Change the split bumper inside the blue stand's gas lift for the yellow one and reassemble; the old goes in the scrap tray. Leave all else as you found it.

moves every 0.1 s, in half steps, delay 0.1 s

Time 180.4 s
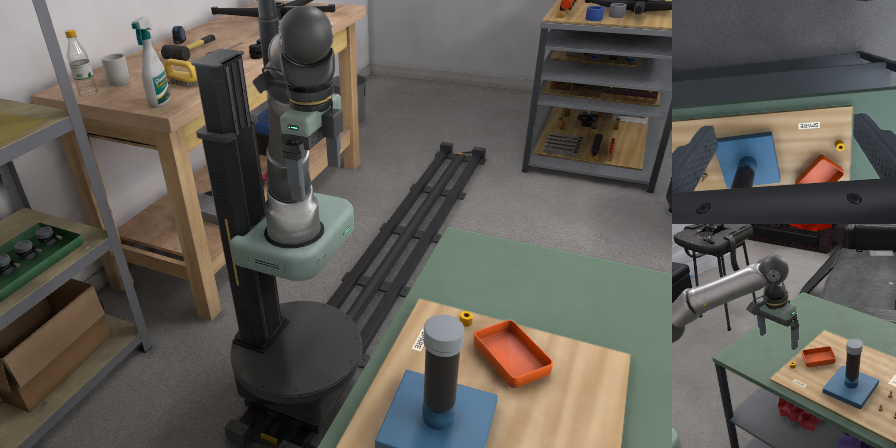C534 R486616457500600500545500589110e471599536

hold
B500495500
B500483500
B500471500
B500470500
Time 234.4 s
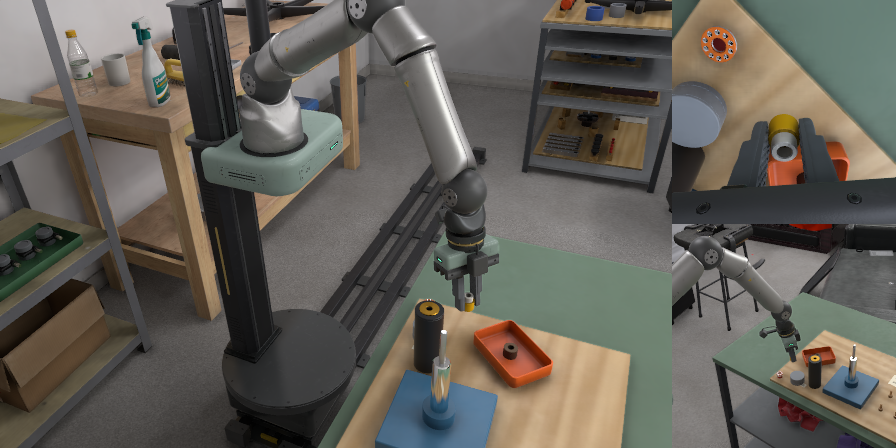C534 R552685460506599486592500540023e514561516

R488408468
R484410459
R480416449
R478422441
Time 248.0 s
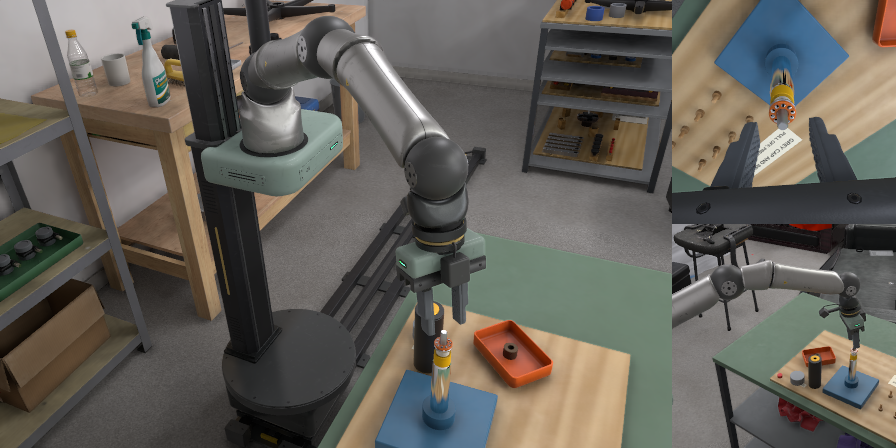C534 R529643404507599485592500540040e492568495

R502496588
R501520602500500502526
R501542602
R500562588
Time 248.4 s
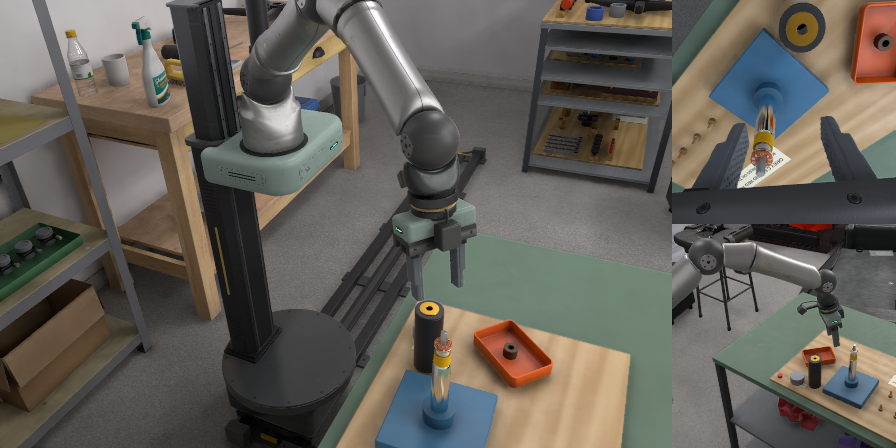C534 R530645422506599485592500540066e493553506

R499578566502500500500
R499576541
R501558520
R501532506
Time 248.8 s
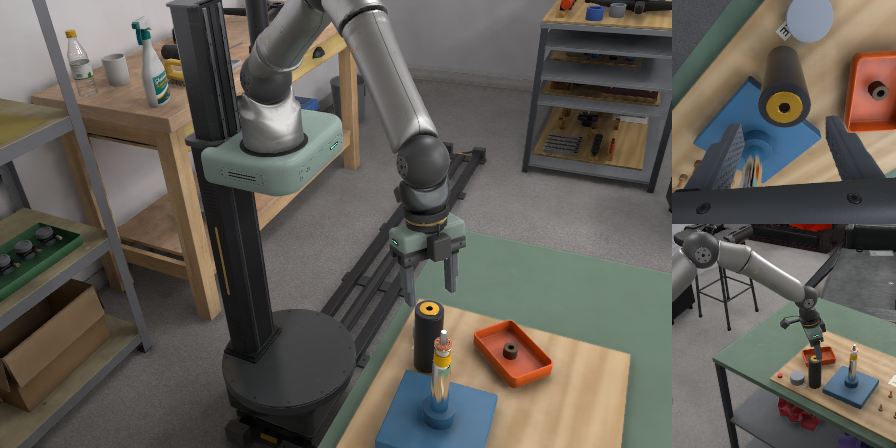C534 R530661435506599486592500540066e495550510

R500514502
hold
hold
R500518500
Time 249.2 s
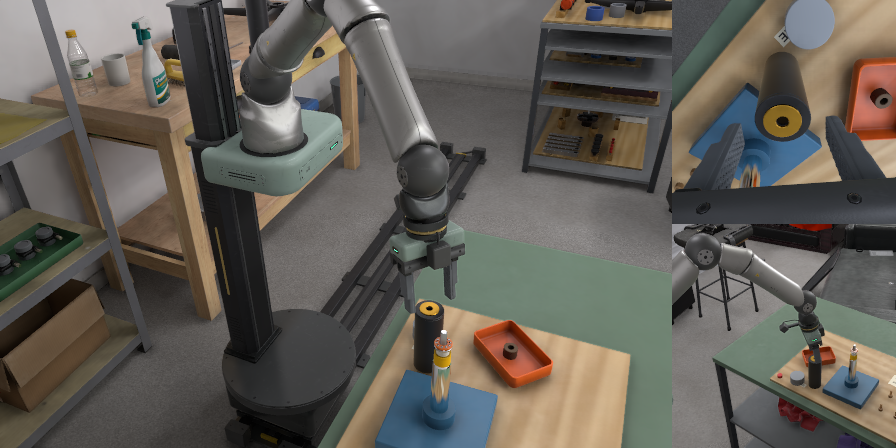C534 R530663435506599486592500540066e496551509

R500538500
R500544500
R498540500
R500524500
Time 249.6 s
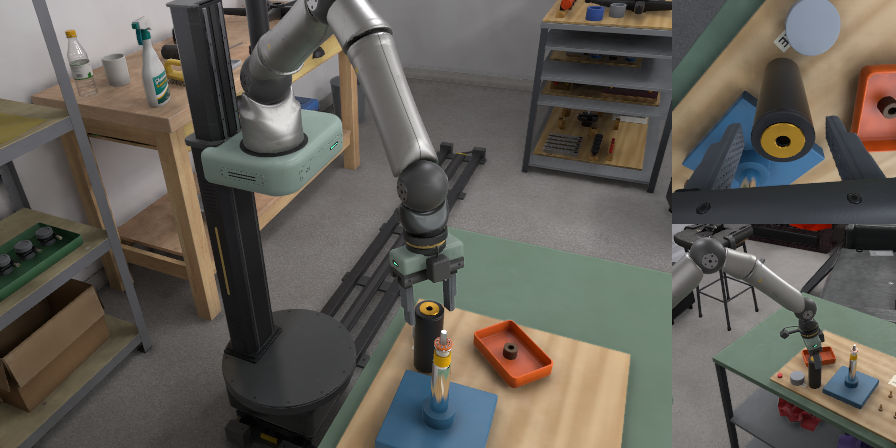C534 R530672435506599486592500540066e497556506

R500510500
hold
R500500500500500500477
hold
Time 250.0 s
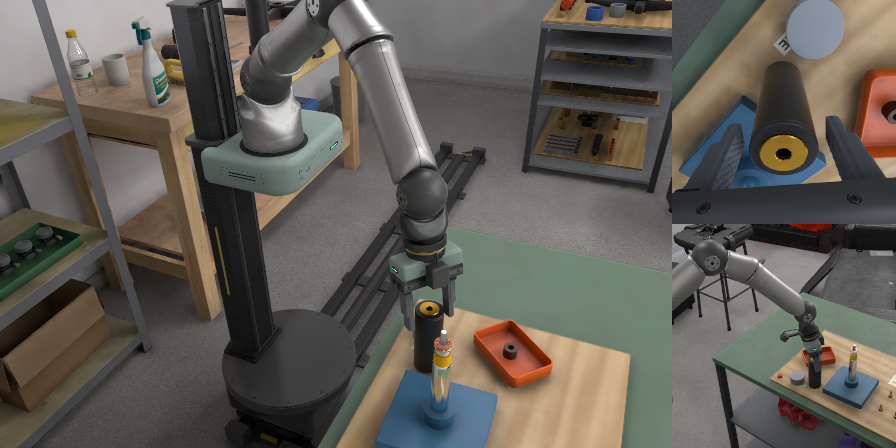C534 R530673435506599486592500540066e497556506

hold
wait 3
R500492500500500500490
R500480500
R500464500
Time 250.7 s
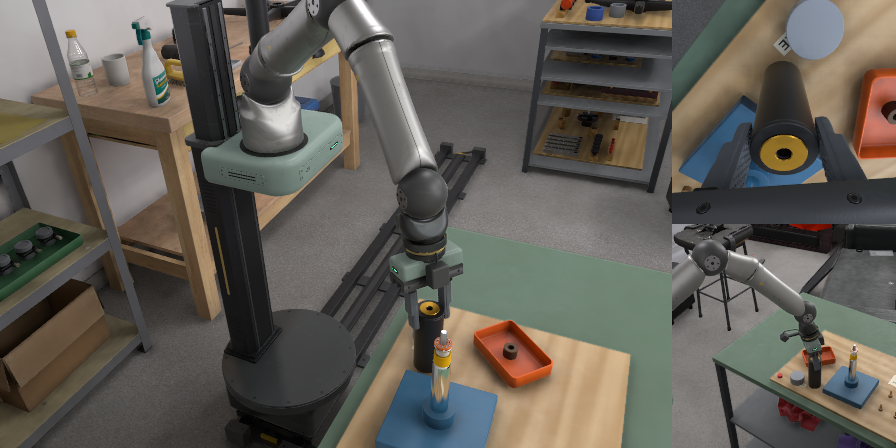C534 R530673435506599486592500540049e497556506

R500454502
R506454509
R517458519
R535468537
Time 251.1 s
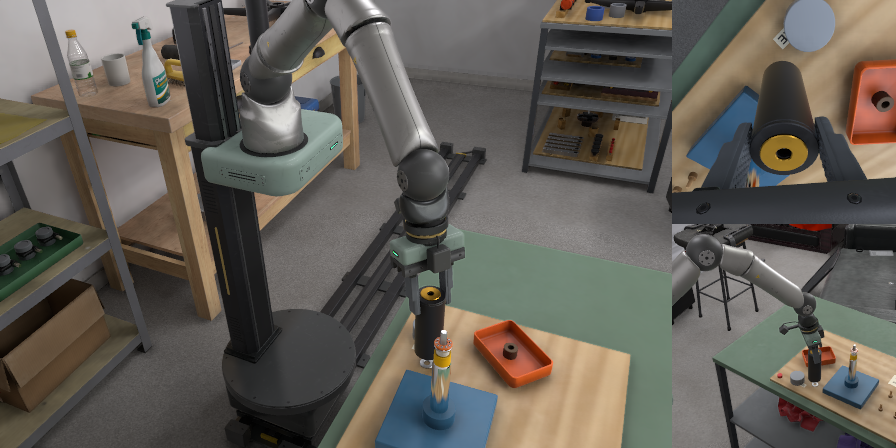C534 R530664436506599486592500540049e496552509

R550478556
R564494571
R569510576
R559528568
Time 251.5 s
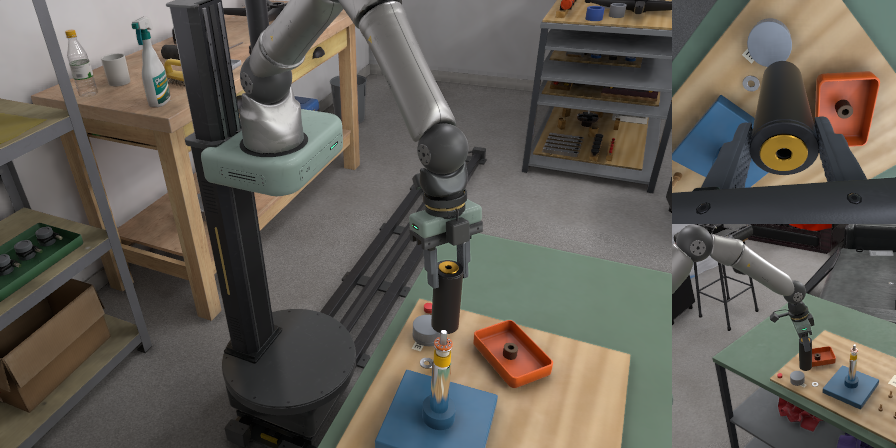C534 R541660447506599486592500540049e501547518

R545540551
R528544530
R514540517
R504530507
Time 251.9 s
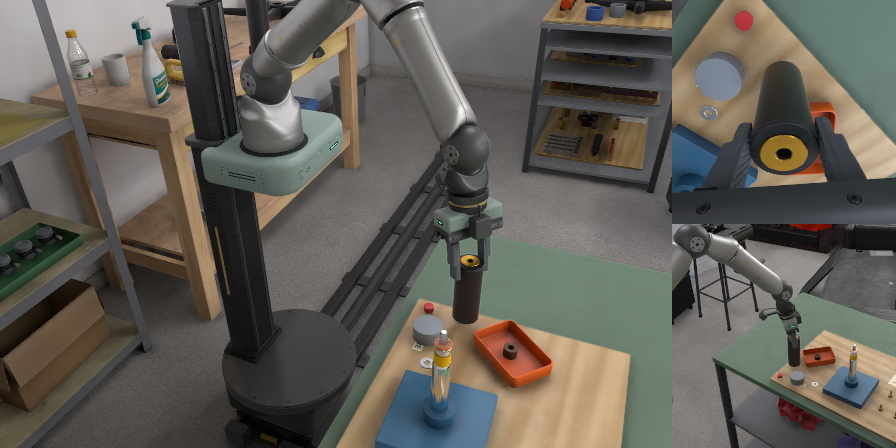C534 R551668459506599486592500540049e509550522

R500518502
R500508500
R500502500500500500517
hold
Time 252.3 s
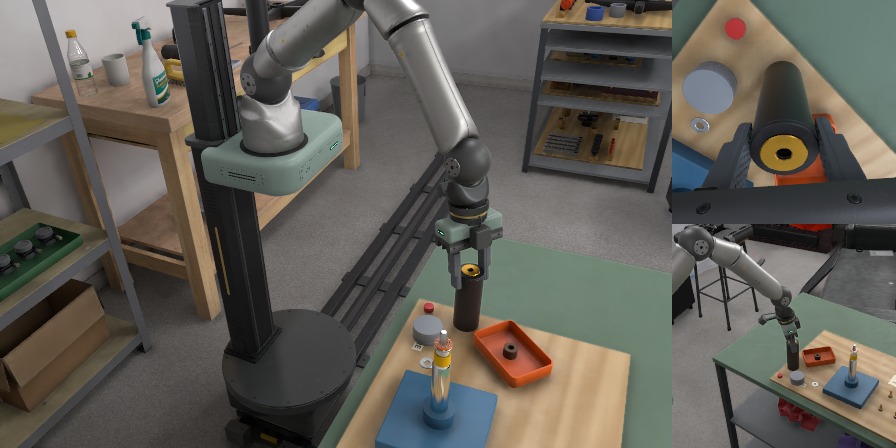C534 R552673460506599486592500540049e510552521

hold
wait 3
R500492500
R500478500
R500464500
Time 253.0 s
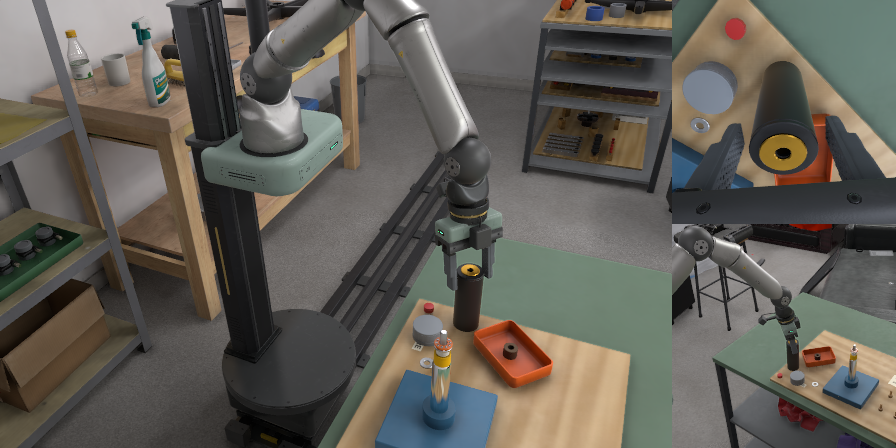C534 R552673460506599486592500540066e510552521

R497454497
R486456485502500501500
R470464468505500503500
R450482444507500503500
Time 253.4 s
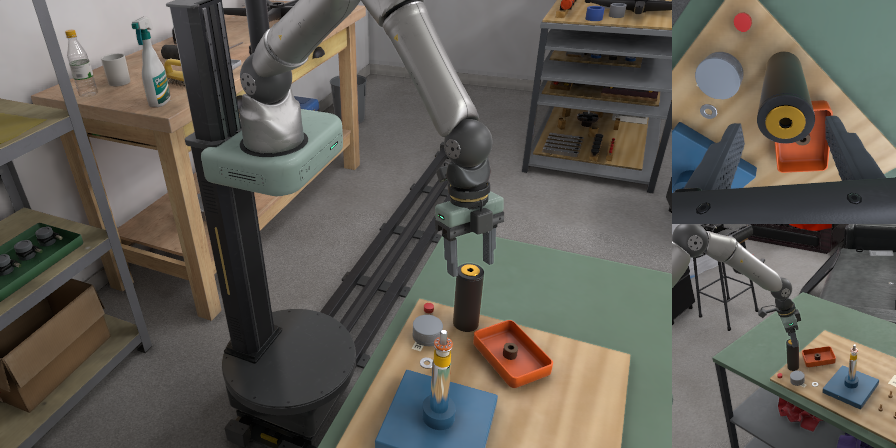C534 R551664458506599486592500540066e507547523

R436498427507500503474
R430522422507500503500
R436542427507500503500
R450562444507500503500
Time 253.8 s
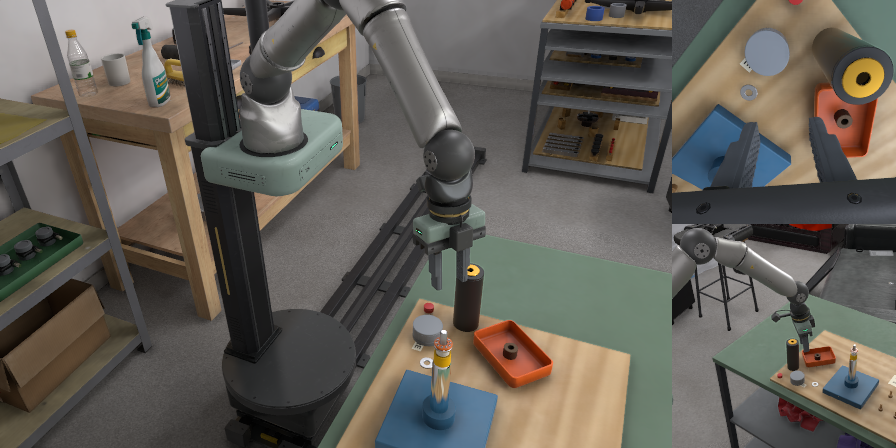C534 R538663444504600492592500540040e500551513

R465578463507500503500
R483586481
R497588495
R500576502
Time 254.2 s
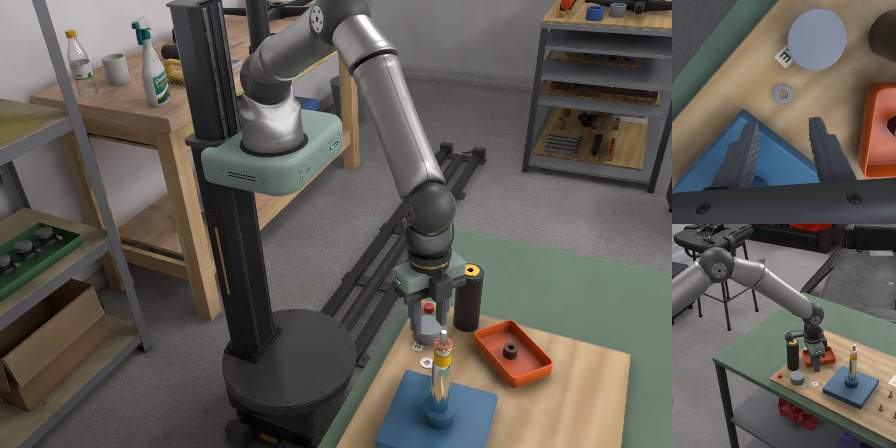C534 R530679435502600496592500540040e499564501

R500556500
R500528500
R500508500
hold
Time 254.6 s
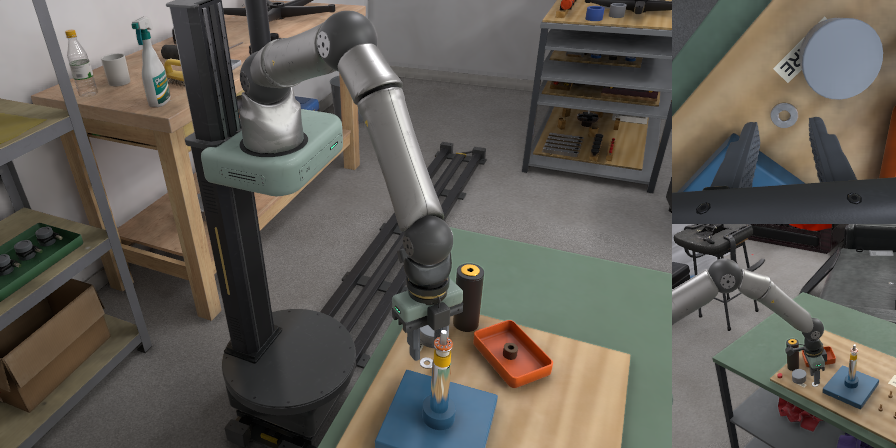C534 R529692435502600496592500540040e501572498

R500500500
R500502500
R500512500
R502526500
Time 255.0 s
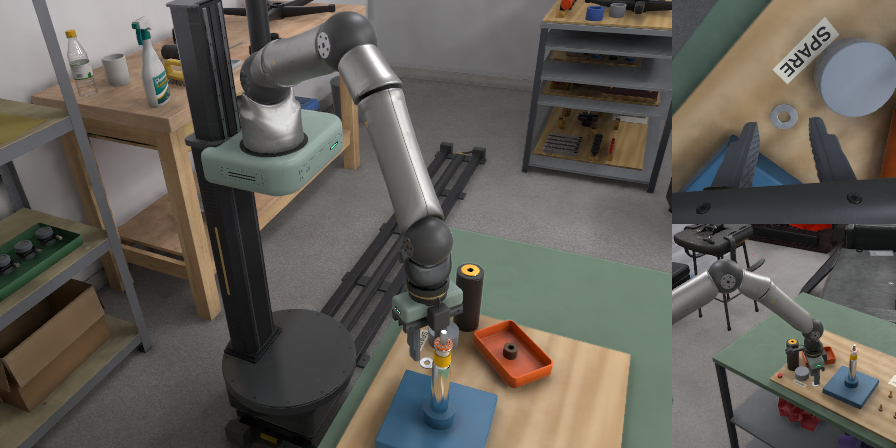C534 R529692435502600496592500540040e501572498

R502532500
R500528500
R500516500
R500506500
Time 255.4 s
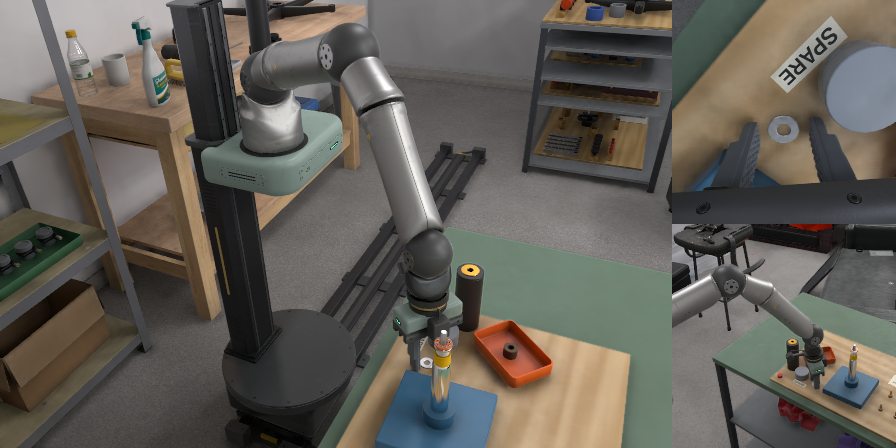C534 R530698435502600496592500540040e502576496

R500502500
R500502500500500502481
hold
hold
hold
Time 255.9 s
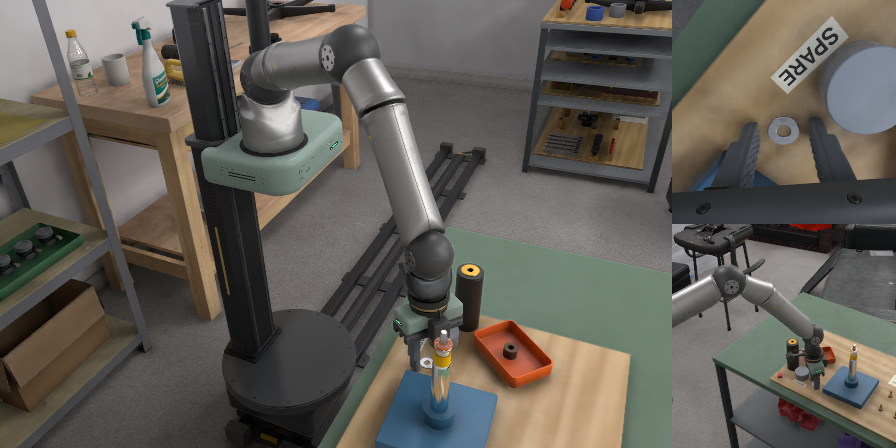C534 R530699435501600496592500540039e502577496

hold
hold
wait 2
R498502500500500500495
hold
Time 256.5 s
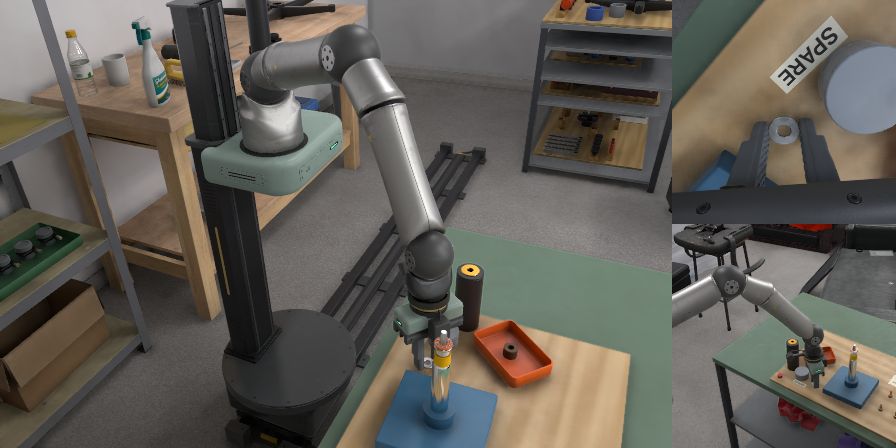C534 R530699435501600496592500540024e502577496

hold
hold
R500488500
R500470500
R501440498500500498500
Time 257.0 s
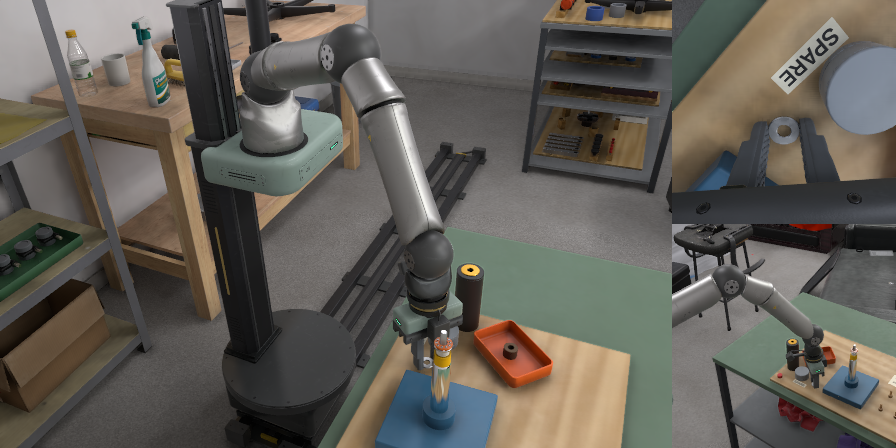C534 R530698435501600496592500540024e502576497

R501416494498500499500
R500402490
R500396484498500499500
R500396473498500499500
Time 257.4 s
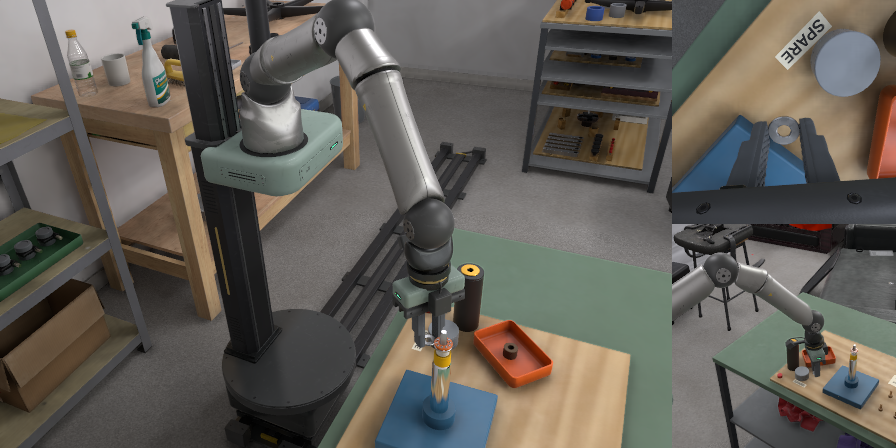C534 R530681434502600495592500540024e499565501

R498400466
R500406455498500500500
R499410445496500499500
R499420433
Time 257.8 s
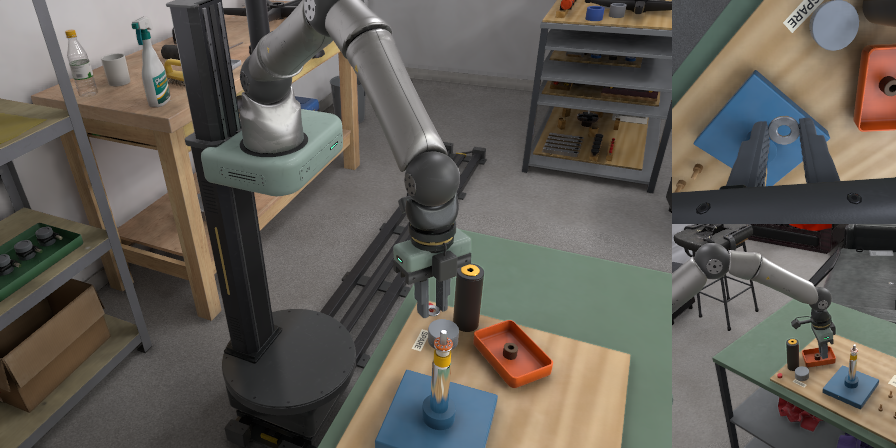C534 R530656425503600492592500540024e495558503

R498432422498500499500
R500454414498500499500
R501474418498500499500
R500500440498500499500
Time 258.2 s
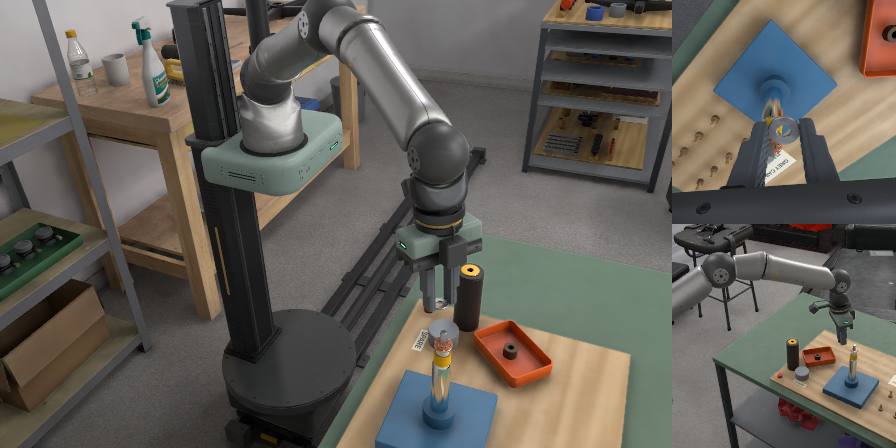C534 R529643410504600491592500540024e493566497

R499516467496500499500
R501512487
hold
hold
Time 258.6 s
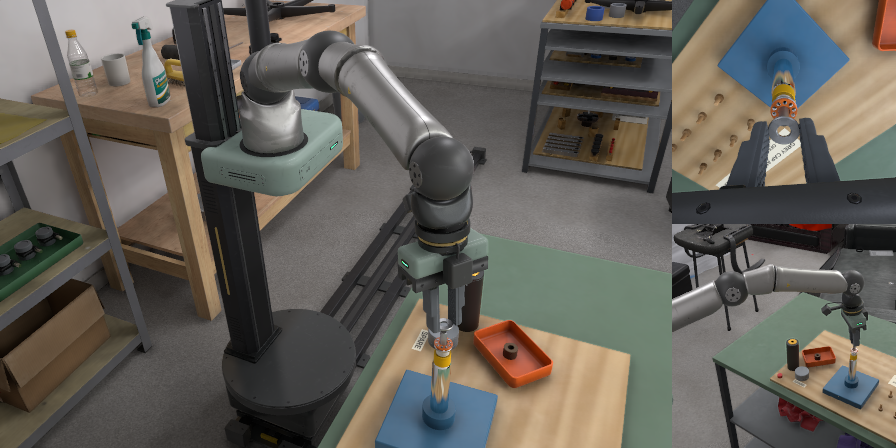C534 R529644401504599489592500540024e493578491

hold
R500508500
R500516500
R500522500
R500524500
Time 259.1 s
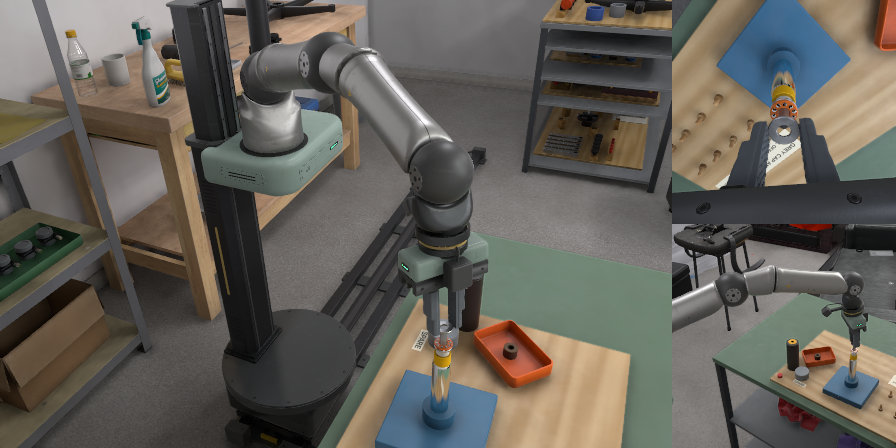C534 R529646401504599489592500540024e493578491

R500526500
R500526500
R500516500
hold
